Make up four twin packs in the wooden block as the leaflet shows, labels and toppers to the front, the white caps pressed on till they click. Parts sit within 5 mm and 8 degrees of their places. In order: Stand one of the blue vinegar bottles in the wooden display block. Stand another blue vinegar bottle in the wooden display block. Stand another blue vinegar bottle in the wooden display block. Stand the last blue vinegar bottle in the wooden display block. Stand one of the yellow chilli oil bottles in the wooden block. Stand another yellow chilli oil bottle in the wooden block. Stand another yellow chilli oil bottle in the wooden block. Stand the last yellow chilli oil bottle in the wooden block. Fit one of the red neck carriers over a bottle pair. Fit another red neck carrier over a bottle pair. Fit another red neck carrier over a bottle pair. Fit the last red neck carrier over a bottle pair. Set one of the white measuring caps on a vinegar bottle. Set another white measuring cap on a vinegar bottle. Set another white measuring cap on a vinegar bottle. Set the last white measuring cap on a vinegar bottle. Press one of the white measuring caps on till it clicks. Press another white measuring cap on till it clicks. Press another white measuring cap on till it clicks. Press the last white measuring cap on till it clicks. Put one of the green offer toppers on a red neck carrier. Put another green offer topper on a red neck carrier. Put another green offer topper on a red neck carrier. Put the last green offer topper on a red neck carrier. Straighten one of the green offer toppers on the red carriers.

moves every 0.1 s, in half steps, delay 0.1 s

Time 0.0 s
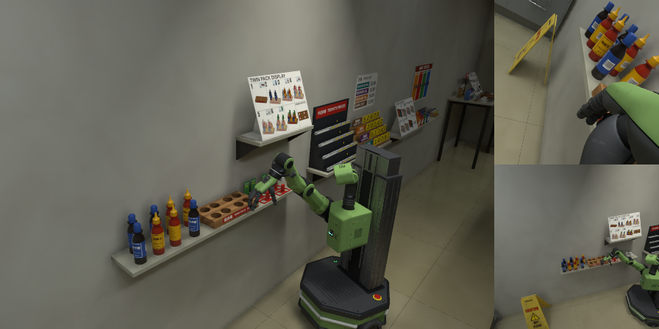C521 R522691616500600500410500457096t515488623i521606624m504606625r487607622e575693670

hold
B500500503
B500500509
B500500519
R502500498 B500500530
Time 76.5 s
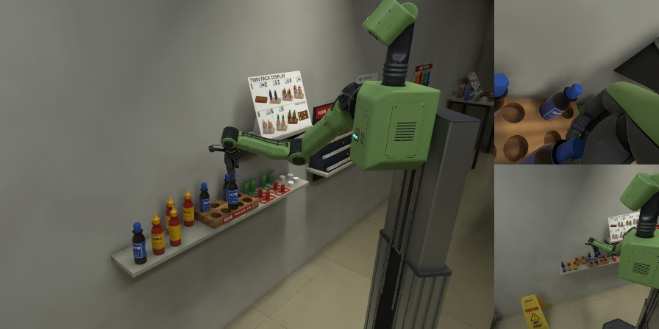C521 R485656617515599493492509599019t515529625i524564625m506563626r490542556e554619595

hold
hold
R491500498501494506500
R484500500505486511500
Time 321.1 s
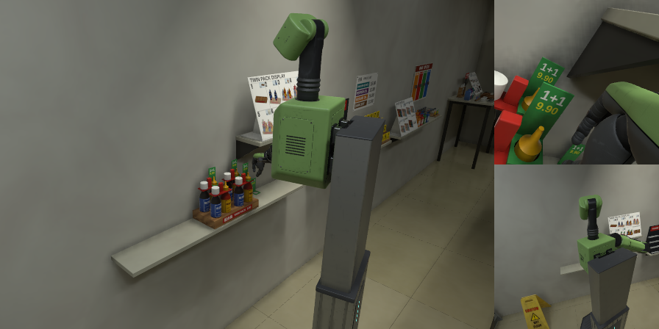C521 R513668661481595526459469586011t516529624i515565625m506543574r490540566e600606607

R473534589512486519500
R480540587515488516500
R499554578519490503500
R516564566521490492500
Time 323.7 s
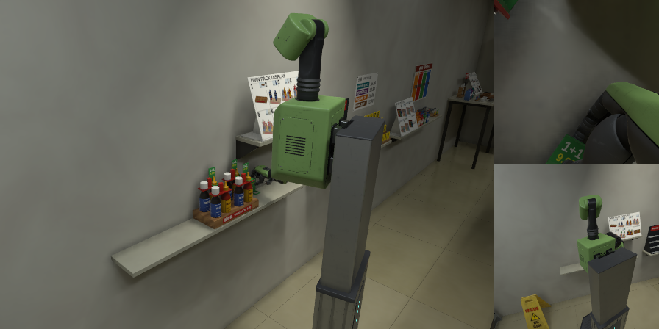C521 R513695696463580547451440563011t516529624i515565625m506543574r490540566e563630603

R499508499
R499508499500502500500
hold
hold
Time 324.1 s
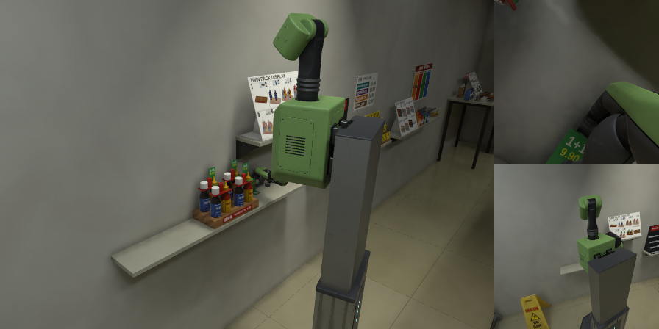C521 R513697696463580548451440563011t516529624i515565625m506543574r490540566e559630603

hold
hold
R503500500
hold
R501500501
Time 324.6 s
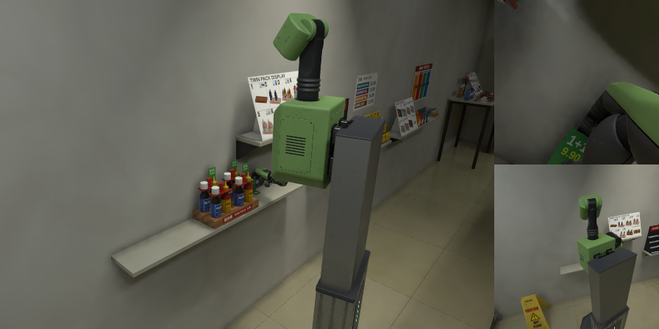C521 R513697696464580548451440563011t516529624i515565625m506543574r490540566e559630604

hold
hold
hold
R510494495497498497500t499504500i500495500
R516488488493496493500
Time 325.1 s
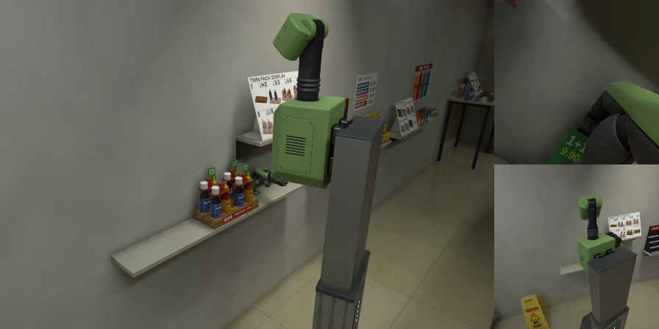C521 R513697696464580548451440563011t516529624i515565625m506543574r490540566e559630604

R522484482490496493500
R522486482491498495500t500503500i501495500
R515492487496498496500t500503500i500495500
R508496491497498497500i500495500
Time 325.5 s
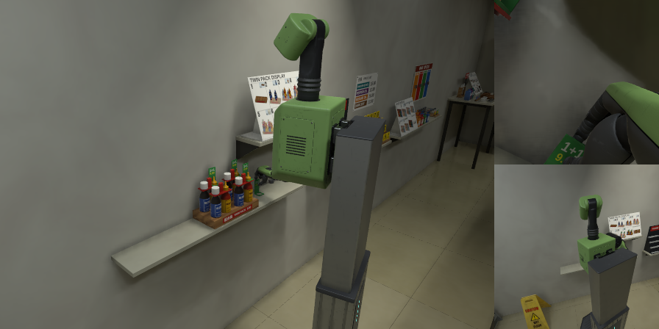C521 R518695692467584542447446566003t515533624i516559626m506543574r490540566e573630601

R503498494t500503500i500495500
Rt500503500i501495500
Rt500503501i501495500
Ri500498500
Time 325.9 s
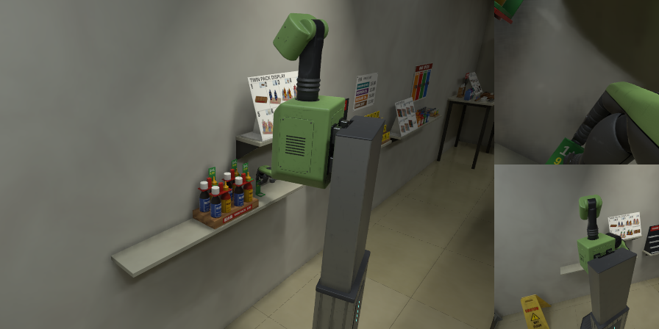C521 R519694691467585541446447566000t515536624i516554626m506543574r490540566e576629601

Rt501503499i501495498
R500500500t501507497i502490496m500500497r500501498
R500492500t501510496i502487495r500500497
R501484501t501511496m500500497
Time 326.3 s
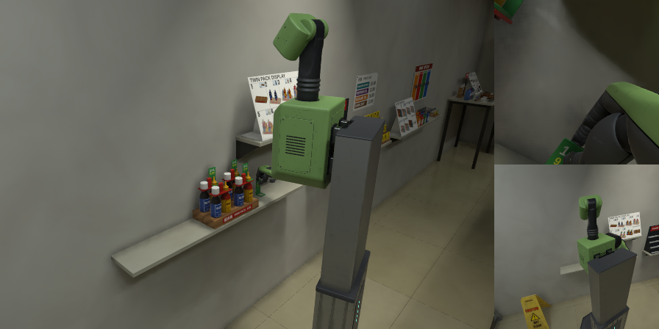C521 R519694691467585541446447566000t515537624i517552625m506543573r490541565e576629601

R501484499499498499500m500500497r500500497
R504490493m500500497r500500497
R504492490497500497500m500500497
R505492488497500494500m500500497r500500497
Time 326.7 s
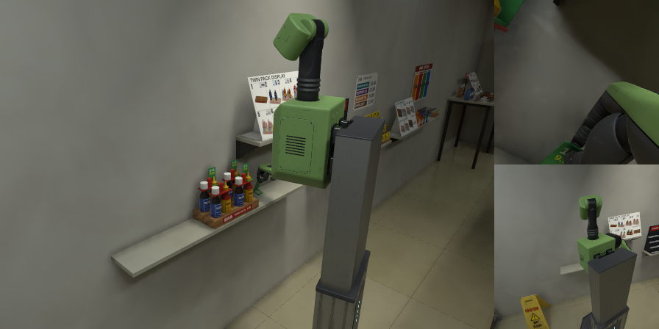C521 R519691691467586540445448566000t515538624i517550625m506543569r490540561e580628601

R506492484495500493500
R508490480494500495500m500500497r500501497
R510486474491502492500
R514484464490502488500
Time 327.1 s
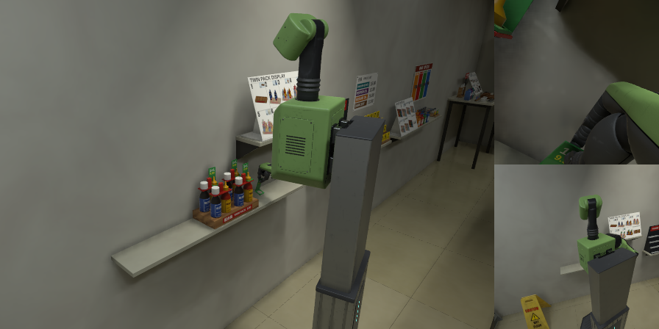C521 R521690687471589537444453568000t515538624i517550625m506543566r490541558e586625601

R515480448488506484500t501511496m500501498r500501499
R517476434486510482500
R512472422485512484500
R507470415485516487500
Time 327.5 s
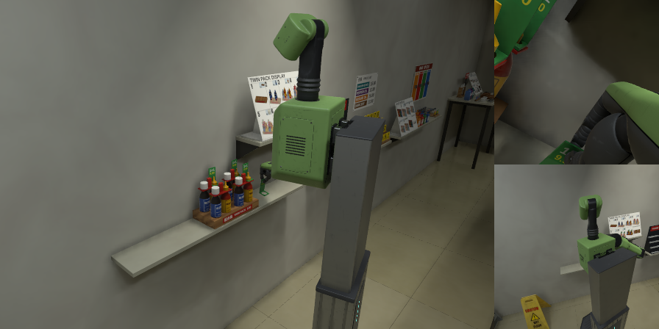C521 R525686676484594530443467575000t515538624i517550625m506544564r490542556e597617602

R497468411488518489500
R490466416491518492500
R485468427496516496500
R486474444496514499500
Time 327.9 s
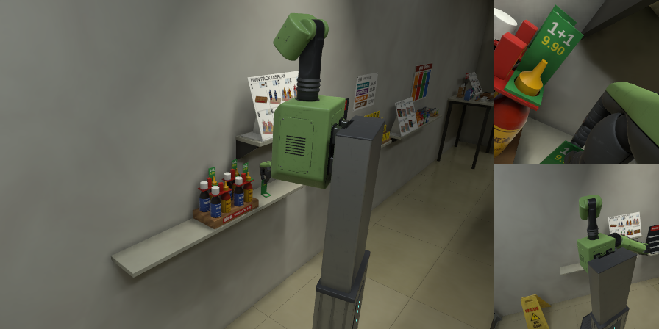C521 R524679658494597524451476584000t515538624i517550625m506544563r490542556e603607605

R491486468
hold
hold
hold
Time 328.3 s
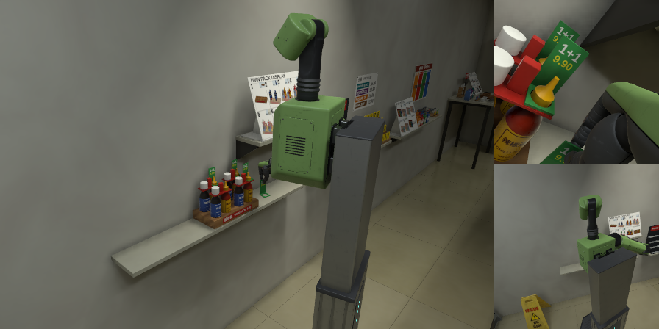C521 R522676653495597523455477586000t515538624i517550625m506544563r490542556e603607604

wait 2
R499500499
R496500499
Rt502510496i501492497m500501499r500501499
hold
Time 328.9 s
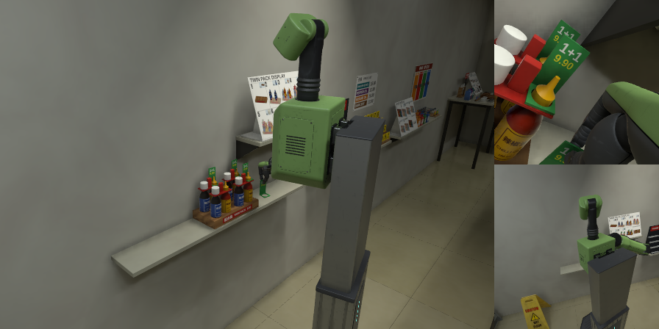C521 R522676653495597523455477586000t515538624i517550625m506544563r490542556e603608604

R500500500
hold
R494494489500502500500
R480482471500506500500
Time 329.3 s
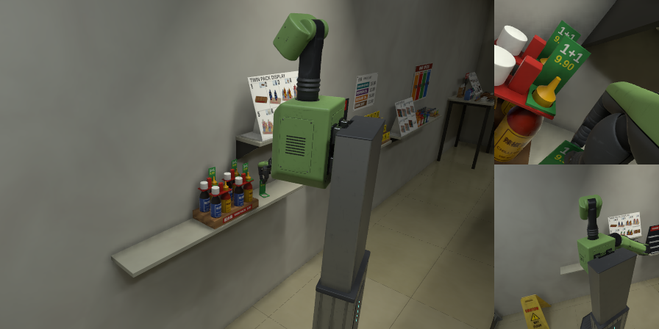C521 R522676653495597523455477586000t515538623i517551625m506545563r490543556e603608604

R461468454500508500500
R443456440500508497500
R431446437
R424438438497500497500
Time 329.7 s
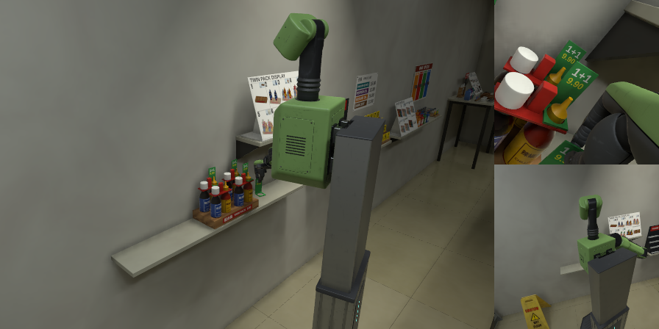C521 R515671644497597523459478588000t515538623i517551625m506545563r490543555e600617600

R422434446496498499500
R423432451494494500500
R422430464497488500500
R420428478501482501500
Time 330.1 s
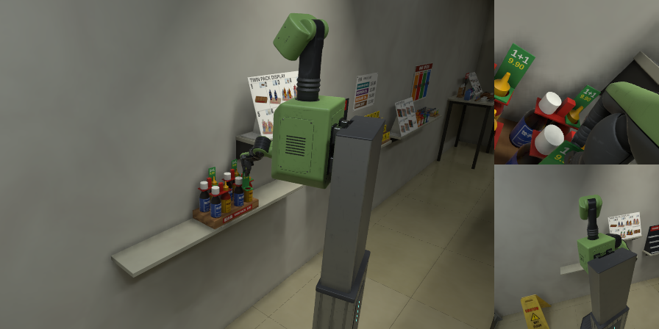C521 R499657633497598520458481588000t515538623i517551625m506545563r490543555e582634592

R419436488506478500500
R420454495506472497500
R429480495503474494500
R447502490498482496500
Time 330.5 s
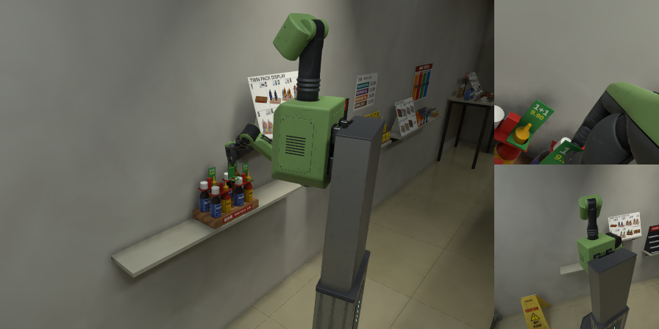C521 R482644629495597522444479580000t515538623i517551625m506545563r490543555e561641589

R468512487496490499500
hold
hold
R503500500500500500500
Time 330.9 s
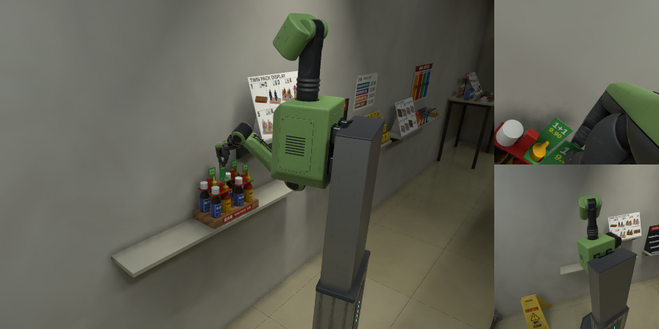C521 R474645627495598520437481575000t515538623i517551625m506545563r490543555e553643586

hold
R500506500
R500516500500498500500
R500526500
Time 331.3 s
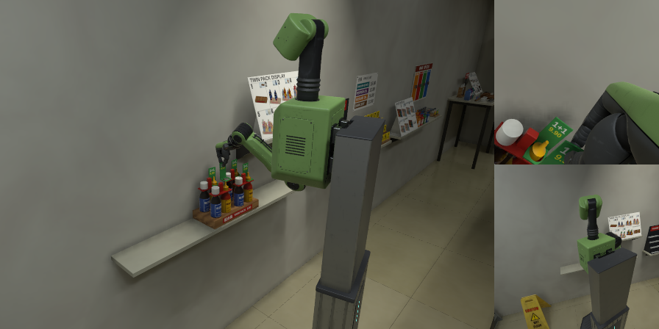C521 R475645628495598520437481575000t515538623i517551625m506545563r490543555e553643585

R499530499499498501500
R499530499497500503500
R499530499
R499530499497500500500
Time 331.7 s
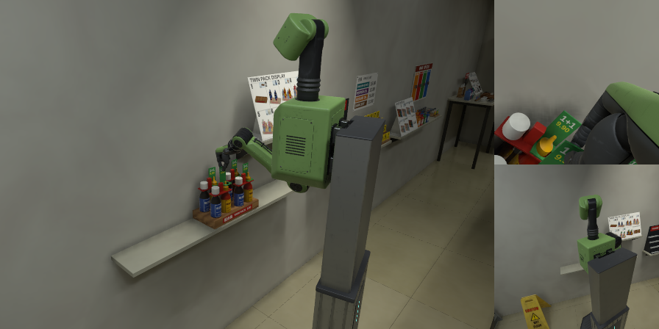C521 R474651627494598519436481575000t515538623i517551625m506545563r490543555e556644584

R500526500
R500520500499500501500
Rt502511496i501493497
R501502499
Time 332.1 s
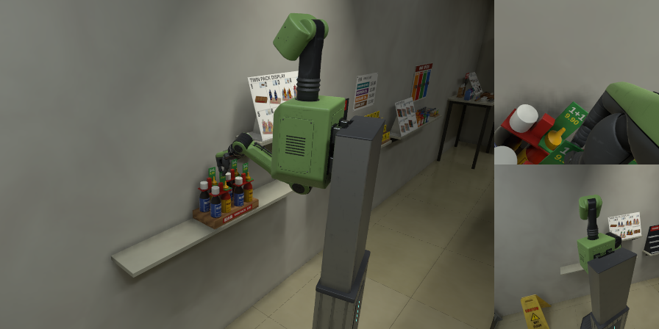C521 R474657627494598518436482575000t515538623i517551625m506545563r490543555e558645582

hold
hold
R500500500t501505499i500496499
R500502500t500499500i500499500
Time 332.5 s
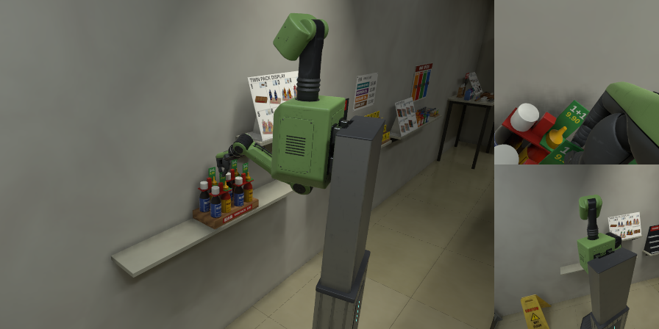C521 R475657627493598517436482575000t515539623i517551625m506545563r490543555e558645582

Rt500498500i500501500
Rt500497500i500502500
Rt500497500i499504500
Rt500492500i498512500m500500502r500499502
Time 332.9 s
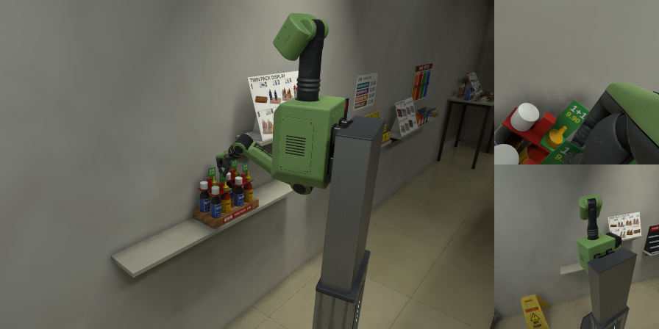C521 R475657627493598518436482575000t515536623i517552625m506545562r490543555e558645582

Rt500488500i499516500m500497504r500498506
R499496499t500491501m500499505r500498508
R499478499m500499507r500498507
R496458502503500500500m500500506r500499505
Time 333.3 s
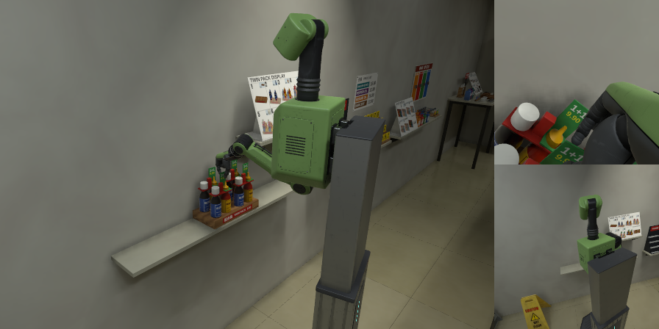C521 R475657627493598517436482575014t515526624i516567625m507543566r490541561e558645582

R486446512509498505500t500499500m500501504
R477452522512496511500m500500502
R465476533511496518500m500500502
R459504539508496521500
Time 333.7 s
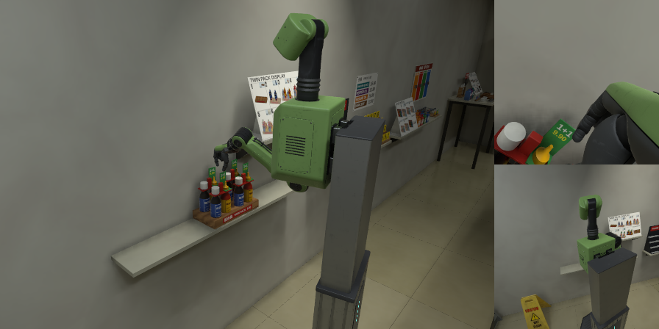C521 R472648630489597523436476573017t515524624i516569625m507544572r490540565e555643585

R466516534506496517500m500500502
R478516524505498513500
R489510512
hold
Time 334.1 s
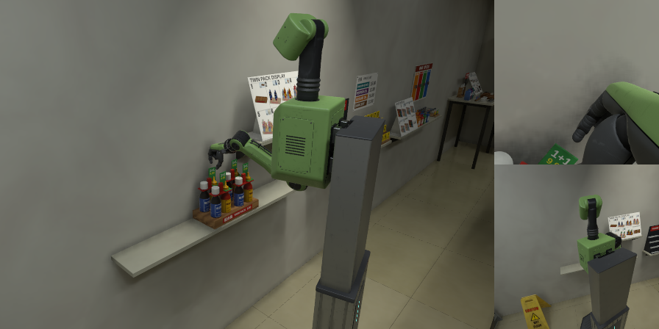C521 R464649637478594527438465570017t515524624i516569625m507543574r490540566e555643586

hold
hold
R500512500500498500500
R500524500
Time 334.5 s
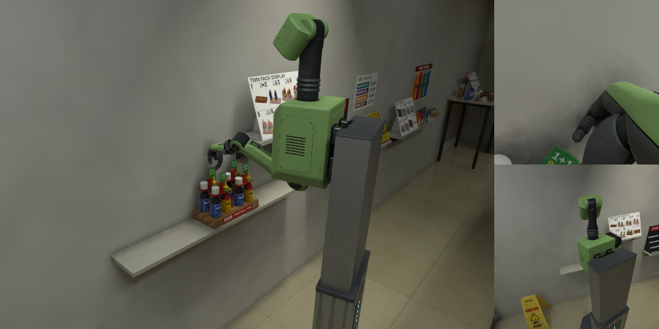C521 R464650637476593527438464570018t515524624i516569625m507543574r490540566e555643586

R500530500499498501500
R500526500
R501518499
hold
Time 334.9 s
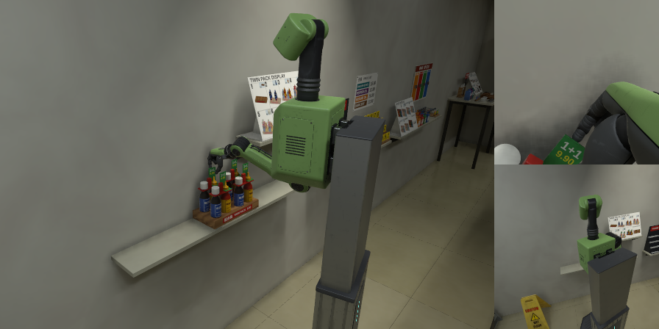C521 R464655637476593526438464570018t515524624i516569625m507543574r490540566e557644584

R500500500500500500500
hold
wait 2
Rt500505500i499496500
hold
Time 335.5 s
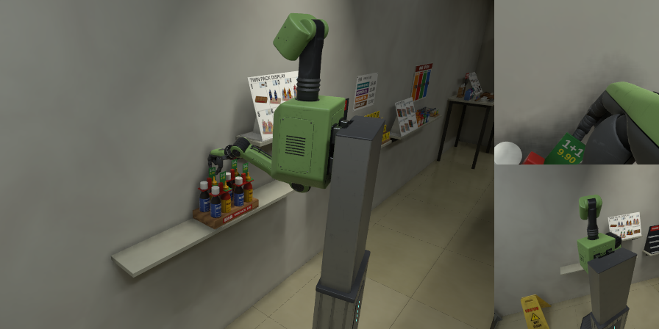C521 R464656637476593526438464570017t515524624i516569625m507543574r490540566e557644584

hold
Rt500504500i500495500
Rt500504500
Ri501495500
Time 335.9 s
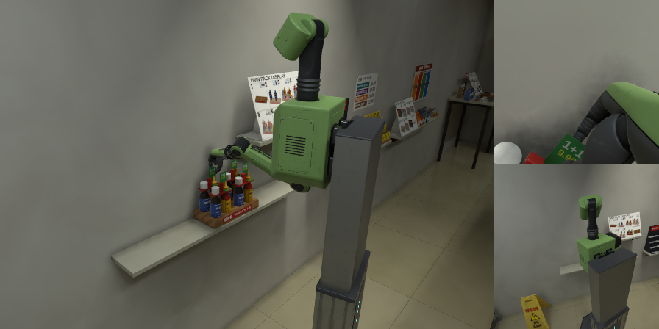C521 R464656637476593526438464570009t515530624i515564625m507543574r490540566e557644584

Rt500504500i501495500
Rt500504500i501495500
Rt500504500i501495500
Rt500504500i500495500
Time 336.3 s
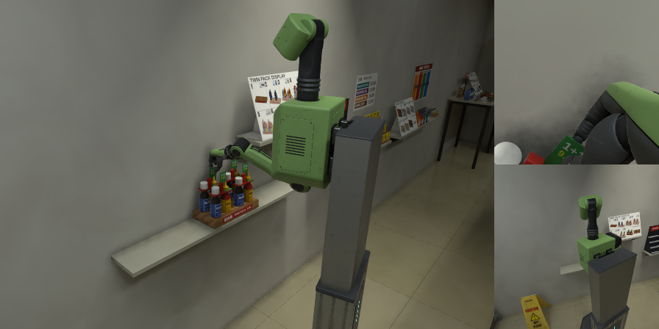C521 R464656637476593526438464570002t515534624i516559626m507544574r490540566e557644584

Rt500504500i500495500
Rt499504500i500495500
Rt500504500i501495500
Rt500505500i501497500
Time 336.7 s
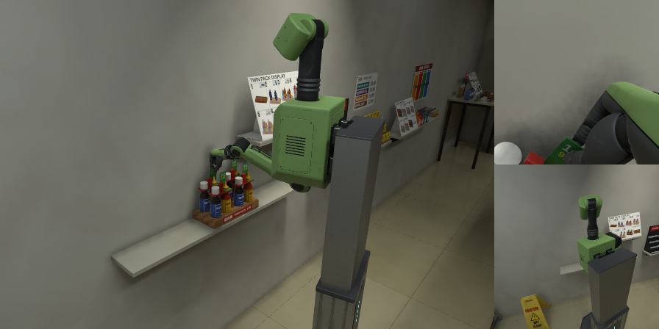C521 R464656637476593526438464570000t515539624i516554626m507544574r490540566e557644584

Rt500502499i501495498
Rt501507497i501492497m500500498r500500499
Rt501510496i502487495m500500497r500500497
Rt501512496
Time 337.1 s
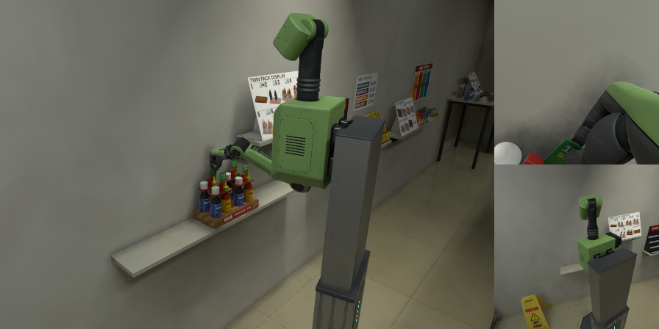C521 R464656637476593526438464570000t515539624i517552626m507544573r490540565e557644584

Rt501511496m500500497r500500497
Rm500500497r500500497
Rm500500497
Rm500500497r500500497
